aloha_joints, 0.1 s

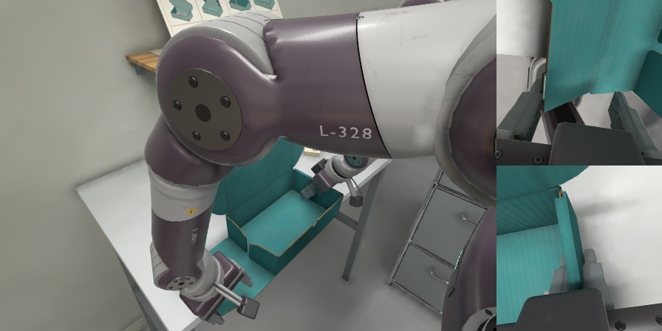R joints -9 53 29 96 7 -30 -1, 512 -127 928, 54 2 -84, 5 -100 0, 14. L joints 22 43 43 79 46 31 -62, 413 243 936, 3 -39 -92, 4 -92 39, 74. Torso joints 879. Base. Camera 160 417 1466, 61 -54 -58, -67 -74 -2
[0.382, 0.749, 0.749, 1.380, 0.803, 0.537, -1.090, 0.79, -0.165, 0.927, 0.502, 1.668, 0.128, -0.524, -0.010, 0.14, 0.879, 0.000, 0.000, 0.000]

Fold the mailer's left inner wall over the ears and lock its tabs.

[0.302, 0.617, 0.731, 1.508, 0.747, 0.480, -0.968, 0.71, -0.170, 0.934, 0.506, 1.663, 0.133, -0.541, -0.006, 0.09, 0.879, 0.000, 0.000, 0.000]
